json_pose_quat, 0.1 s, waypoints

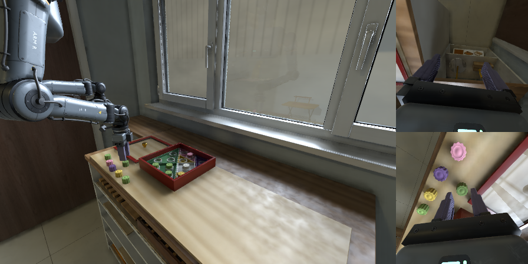R 222 -107 804, 0 0 -100, 64 77 0, 40. L 270 359 870, 0 0 -100, 0 100 0, 94. Base. Camera -25 -904 1206, 63 70 -35, 74 -67 1
{"right": {"position": [0.222, -0.107, 0.804], "rotation": [0.002, 0.341, 0.940, 0.000], "gripper": 0.040}, "left": {"position": [0.270, 0.359, 0.870], "rotation": [0.000, 0.000, 1.000, 0.000], "gripper": 0.094}, "base": [0.000, 0.000, 0.000]}

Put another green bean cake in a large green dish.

{"right": {"position": [0.221, -0.106, 0.787], "rotation": [0.003, 0.341, 0.940, -0.001]}, "left": {"position": [0.270, 0.360, 0.870]}}
